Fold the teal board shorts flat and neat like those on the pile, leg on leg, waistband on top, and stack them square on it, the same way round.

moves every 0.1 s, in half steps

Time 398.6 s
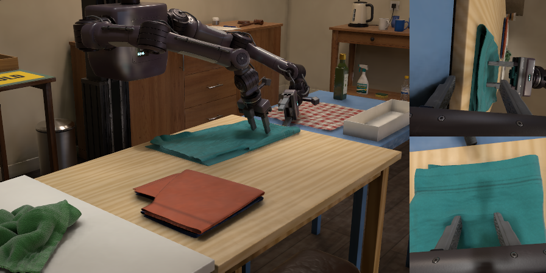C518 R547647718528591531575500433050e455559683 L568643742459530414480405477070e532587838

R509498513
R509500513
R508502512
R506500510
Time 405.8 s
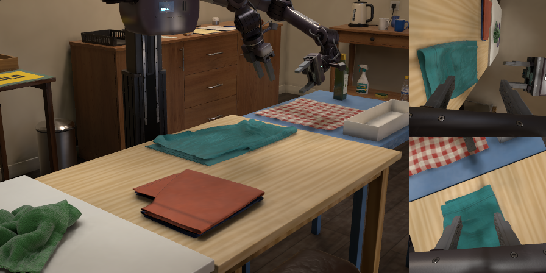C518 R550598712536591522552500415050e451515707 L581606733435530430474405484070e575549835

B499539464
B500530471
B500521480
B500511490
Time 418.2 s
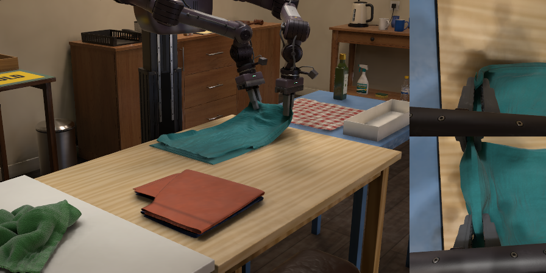C518 R545632736529591469434495425015e464542724 L569632716497600496434495425010e572543790

R505464512 L508464512
R508462512 L506462510
R506464510 L505462512e510474505
R503462510 L503462510e508466501
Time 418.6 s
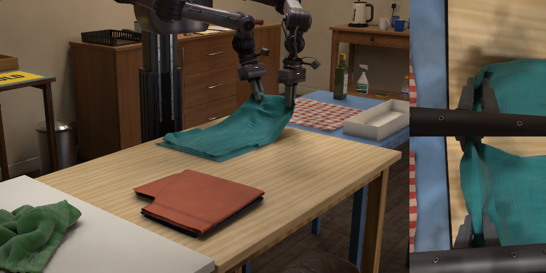C518 R547623739529591469434495425015e466539725 L571623718497600496434495425010e576539792

R502462509 L505460509e507464499
R504462507502500499500 L501462507500500497500e504466499
R502462506 L501462507e503466497
R501462504502500499500 L502462506500500497500e502466499
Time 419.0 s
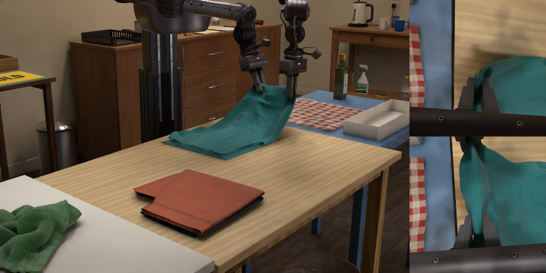C518 R549615740529591470434496425015e467535725 L572615720498600496434496425010e578531794

R500464506502500499500 L502462506499500496500e503462497
R500464506503500497500e499482496 L500464506e498464494
R501464504e497488497 L500464506500500497500e496464495
R501468504502500499500e499484498 L500468506502500496500e493466495
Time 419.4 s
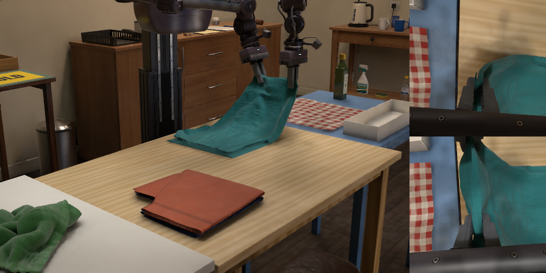C518 R549607741530591471434498425015e466532724 L573608721501600496434498425010e579523795

R498470504502500499500 L501470504502498496497e495466497
R498470504 L500470503500500497500e493470495
R498470504502500499500e500476500 L497470503500500497500e495478497
R500472503e500470500 L497474503e495482497
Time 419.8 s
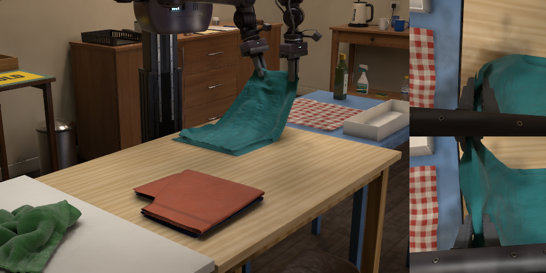C518 R550601741531591472434500425015e466527724 L573602721503600497434499425009e578516795

R500476503502500499500e500474500 L498476504500500497500e493480495
R498480504e500478500 L500478503e493482495
R497482503e499480498 L498480501e492486494
R496488501e499488498 Le495492497
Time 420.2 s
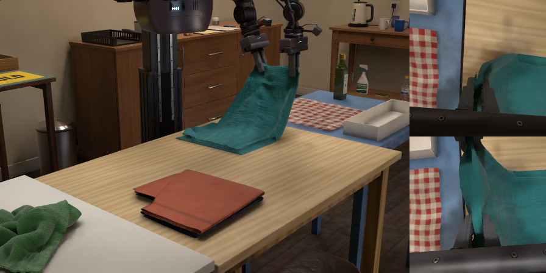C518 R550597742532591473434500425015e466521724 L574598721504600497434500425009e578512795

Re500498500 L496494501499500498500
hold
hold
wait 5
B500501500
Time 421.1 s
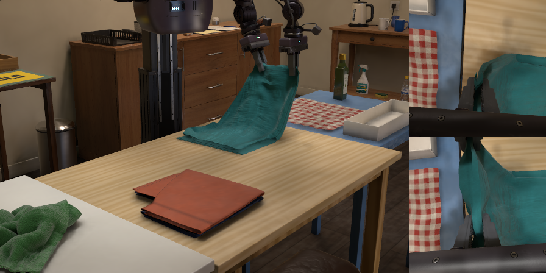C518 R550597742531591473434500425014e466521724 L574598721504600497434500425009e578511795

B498508500
B496519500
B493532500
B491542500
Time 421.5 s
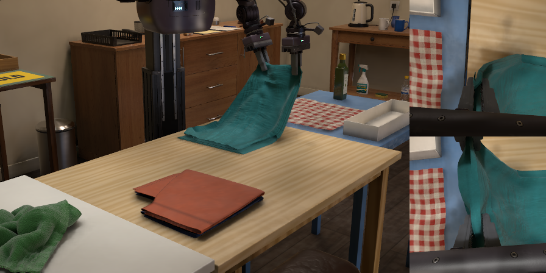C518 R554597746532591473434501425015e472521729 L578597725505600497434501425009e584511801

L508500509 B489548500
R504498507500500500500 B488550501
B489548501
B491542500
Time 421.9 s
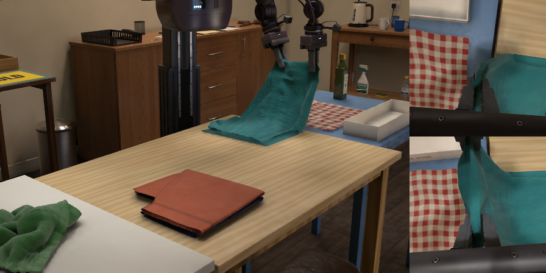C518 R573597762532591473434500425014e489521744 L597598742504600496434500425009e600511816

B493533499
B495523500
B497510500
hold
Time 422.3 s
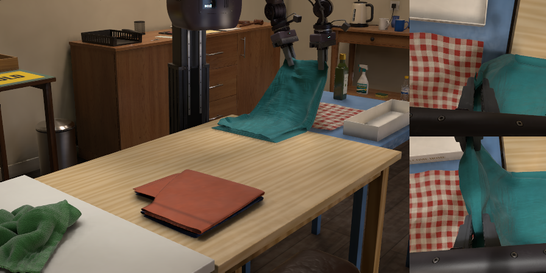C518 R581597769531591473434500425014e496521751 L605598749504600496434500425009e608511822

hold
hold
R501498504
hold
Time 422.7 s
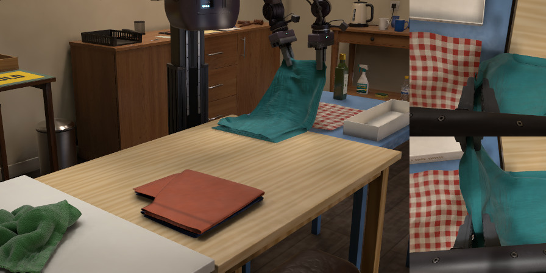C518 R579597768532591473434501425014e496521751 L603598748505600497434500425009e608511823

hold
hold
hold
hold
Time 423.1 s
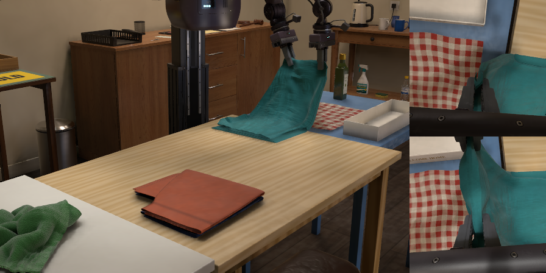C518 R580597769532591473434501425014e496521751 L604598749504600496434500425009e608511823

L497498503
hold
B500499500
B503492500
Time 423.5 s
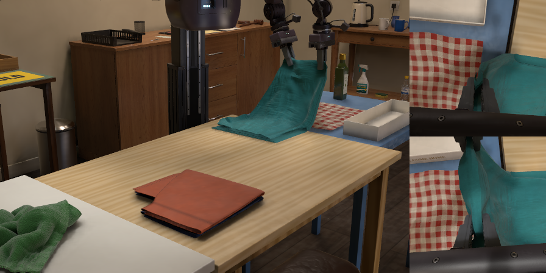C518 R580597769532591473434501425014e496521751 L604598749504600496434500425009e608511823

R496498501 B508479501
B513464501
B516455500
B516454500
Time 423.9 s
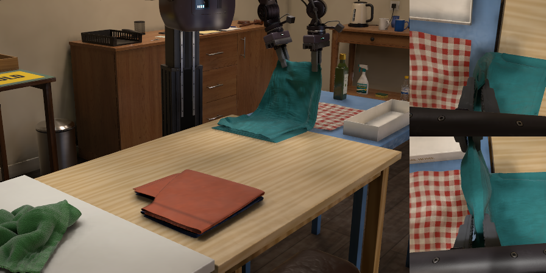C518 R571597758532591473434501425014e486521739 L595598738504600496434500425009e598511811

B514460500
B509473500
B504490501
hold
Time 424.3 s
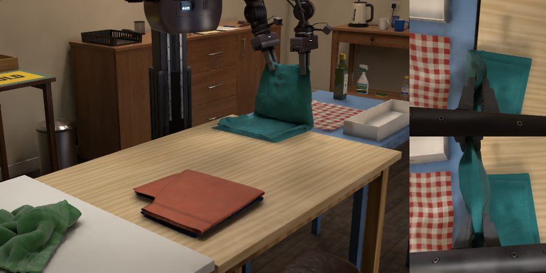C518 R560597747532591474434502425014e478521730 L584598727505600497434501425009e590511802

hold
hold
hold
hold
